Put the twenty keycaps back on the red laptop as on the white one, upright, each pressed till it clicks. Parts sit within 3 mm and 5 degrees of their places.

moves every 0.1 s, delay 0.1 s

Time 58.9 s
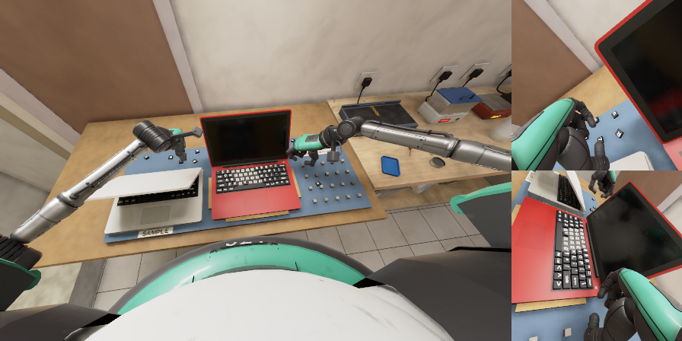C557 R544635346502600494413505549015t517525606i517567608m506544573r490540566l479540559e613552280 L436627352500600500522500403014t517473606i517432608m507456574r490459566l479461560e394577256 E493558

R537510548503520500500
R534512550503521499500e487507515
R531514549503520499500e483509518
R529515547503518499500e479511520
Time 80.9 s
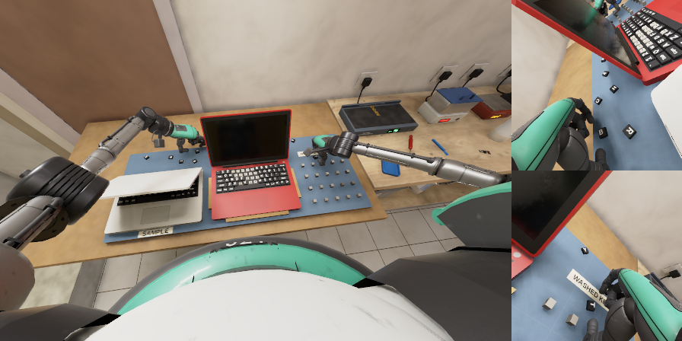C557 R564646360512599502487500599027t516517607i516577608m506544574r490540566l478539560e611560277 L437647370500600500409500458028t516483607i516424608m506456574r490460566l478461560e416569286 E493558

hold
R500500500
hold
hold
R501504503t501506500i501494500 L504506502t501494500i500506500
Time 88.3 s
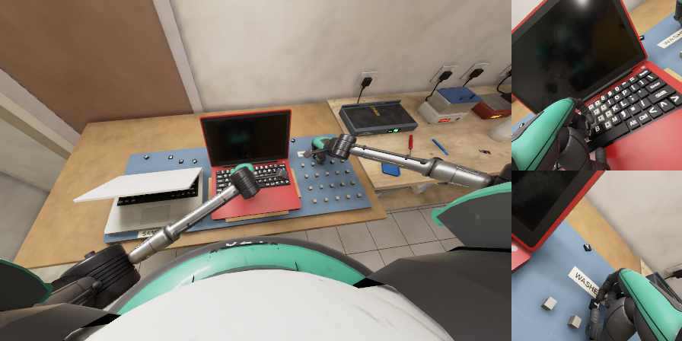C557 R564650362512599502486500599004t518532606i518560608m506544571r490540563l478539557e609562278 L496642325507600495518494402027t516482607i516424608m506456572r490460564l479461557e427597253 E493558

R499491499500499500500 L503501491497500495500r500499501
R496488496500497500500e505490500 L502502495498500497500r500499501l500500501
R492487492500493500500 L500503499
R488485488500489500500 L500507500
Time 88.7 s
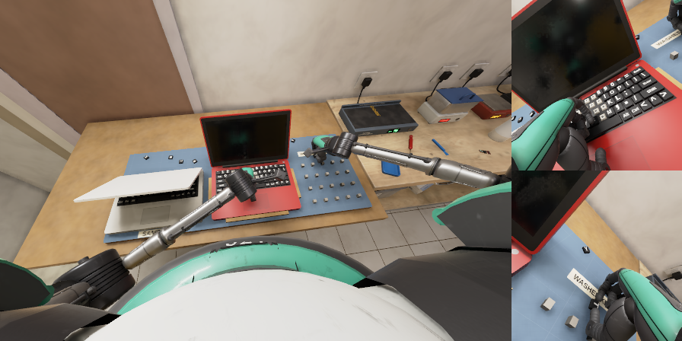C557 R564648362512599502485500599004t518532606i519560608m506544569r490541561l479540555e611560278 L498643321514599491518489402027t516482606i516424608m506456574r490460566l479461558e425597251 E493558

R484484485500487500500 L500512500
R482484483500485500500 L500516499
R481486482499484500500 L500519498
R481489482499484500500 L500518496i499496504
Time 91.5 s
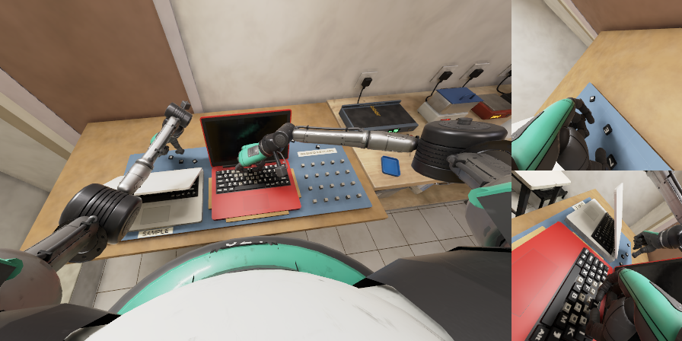C557 R494640339499599512400500493004t518532606i519560608m506544569r490541561l479540555e586561301 L415643361500599488600499493027t516482606i516424608m506456574r490460566l479462559e428581281 E493558

L497505501500498501500
hold
hold
hold
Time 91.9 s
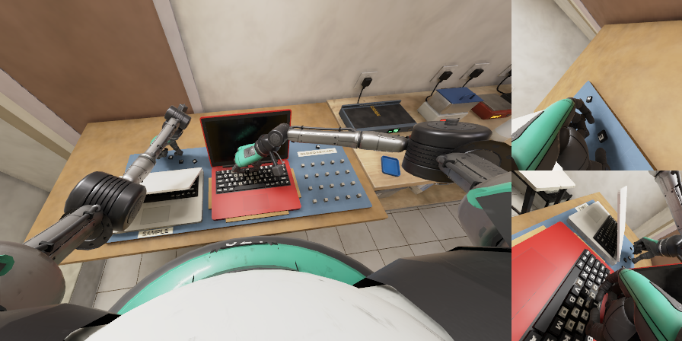C557 R491641339499599512401500489004t518532606i519560608m506544569r490541561l479540555e584562301 L413647362500599487600500498027t516482606i516424608m506456574r490460566l479462559e431578284 E493558

R497505501500502500500 L498506498500499500500t501494500i501506500
R495509501500503500500 L497511497t501489500i501511500
R495510500 L498512498t501489500i501511500
R498507500 L499509499t500500499i500501499r500500499l500499500
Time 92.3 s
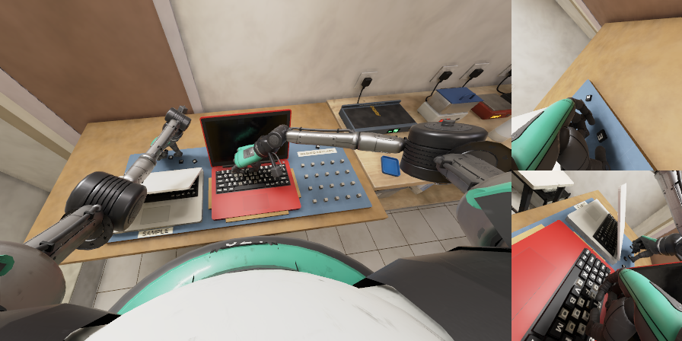C557 R491642339499599512400500491004t518532606i519560608m506544569r490541561l479540555e583563302 L412648361500599487600500499023t517480607i517427608m506456574r490460566l479462559e431578284 E493558

Lt499506500i500502500r500501500l500499501
Lt500502500i500502500r500501500
Lt500498500r500500501
Lt501496500r500499500
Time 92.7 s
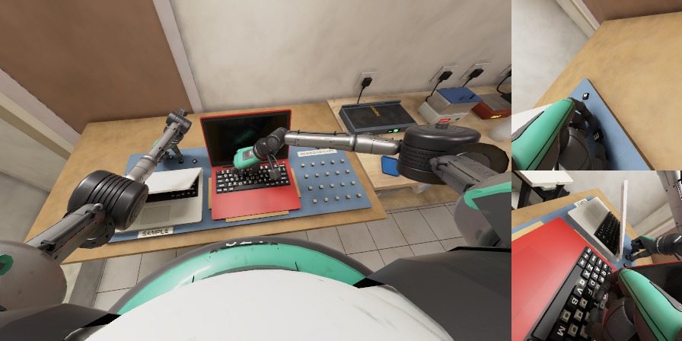C557 R490645339499599512400500492004t518532606i519560608m506544569r490541561l479540555e582564301 L412651361500599488600500499017t517477606i517433608m506456574r490460566l478461559e432578285 E493558

Lt501495500
Lt500499500i500502500
Rt500501500i500498499 Lt500497499i501504499m500500498r500500497l501500498
R500499500t500499500i500499500 Li501505499m500500497l501500497
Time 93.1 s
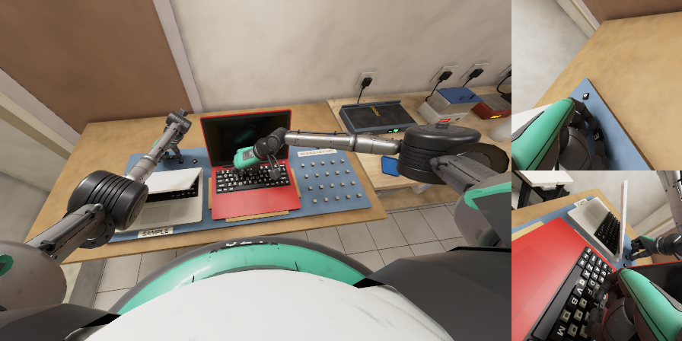C557 R490645339499599512400500492004t518532606i519560608m506544569r490541561l479540555e582564301 L412651361500599488600500499011t517472607i518436608m506456574r490459566l478461560e432578285 E493558

Ri500501500 Lt501497499m500500497r500500497
Rt500498500i500502500 Lt500497499i500503499m500500497r500500497l500500497
Rt500497500i500505500m500500501r500500501 Lt500497501i500503501m500500503r500500503l500501502
Rt499492501i499509500m500500503r500500502l500500502 Lt500499501i500499501
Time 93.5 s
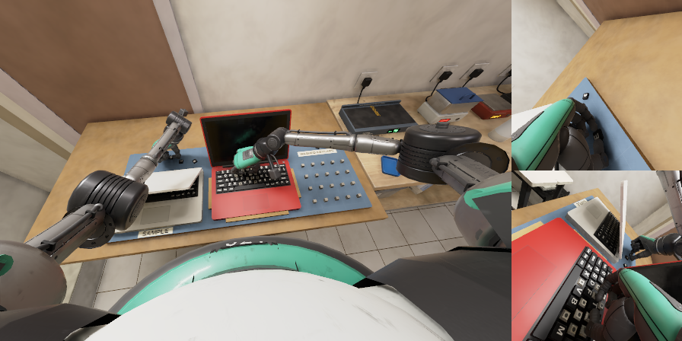C557 R490645339499599512400500492005t518531606i519560608m506544568r490541561l479540555e582564301 L412651361500599487600500499006t518470605i519440607m506456571r490460563l479460557e432578285 E493558

R501498500t498488500i498514499m500500504l500499503 Lt500499500i500501500m500500503r500500503l500500502
R502497500t498489500m500500504r500500502 Lt501497498i501503498m500500497r500500498l500499498
R505496500501500498500r500500502l500499502 Ll501500497
R509495500501500496500i499503500m500500502 L500500500t500497499i500504499r500500497l501500497
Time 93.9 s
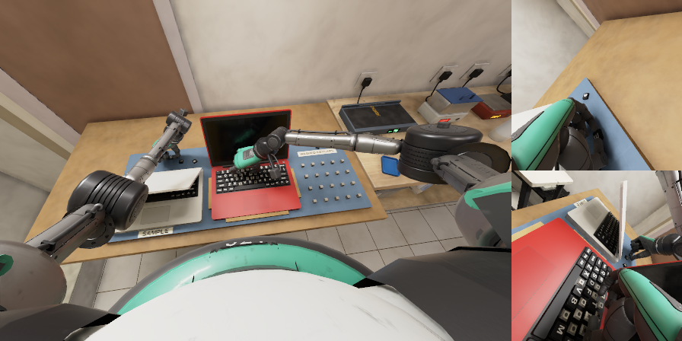C557 R490644339499599512400500492021t517522607i517572608m506543572r490541563l479540558e582563301 L412651361500599488600500499005t517468606i518440608m506457573r490460566l479461559e432578285 E493558

R512495501501500494500r500500502l500500501 Li500505498m500500497r500500497l501499498
R513496501500500494500r500499501 Lm500500497r500500497l500500498
R512498501500500494500 L500498500m500500497r500500497l500500498
R511500500500500495500 L500494500
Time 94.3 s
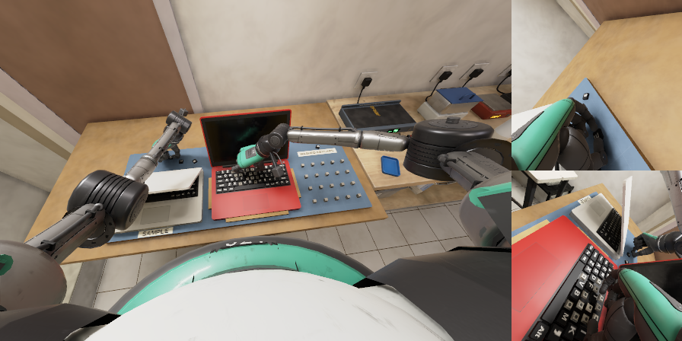C557 R494642339505599513401506492027t516517607i516576607m506543574r490541565l479539559e584561302 L412651361500599488600500499004t518468606i518440608m507457569r490460562l479460555e432578285 E493558

R507501500500500496500 L499490497500504500500t500497498m500499498r500499498l500499498
R503502500 L499488493501512500500
R500505500 L499487487500521500500
R499510499 L499484482500528500500m500500499r499499499l500499499
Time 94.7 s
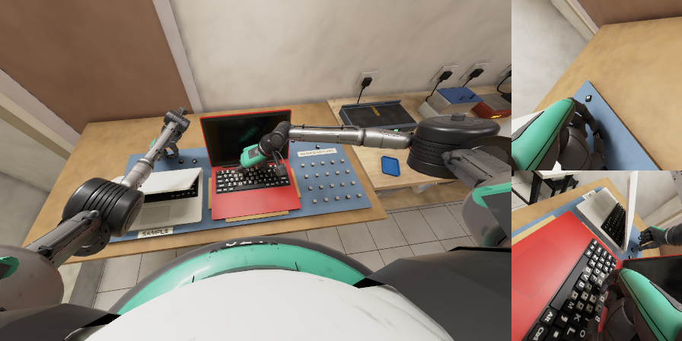C557 R498643340511599513401512492027t516517607i516576607m506543574r490540566l479539559e585560302 L412648360499599488600500492005t518468607i518440608m507456566r490459559l479460553e428581280 E493558

R500513499e496503500 L501481480500533500500
R501516499 L504480480500535500500
R502517499i499502503 L510480483499535500500e462499463
R503516499i499504505 L515482485499534500500
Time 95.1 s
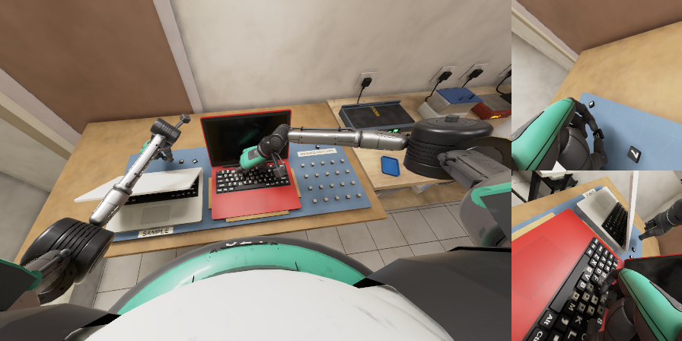C557 R497645341510599513401511492026t516517607i517573604m506543574r490540566l479539559e584561303 L412641353494599490587500451005t518468607i518440608m507456565r490459558l478459552e413588263 E493558

R505507498 L521483488499534500500
R506492498i498508508 L525484490499534500500
R511483498500503498500i498508507 L529484491499534500500
R519479497502509499500 L531484490500534499500
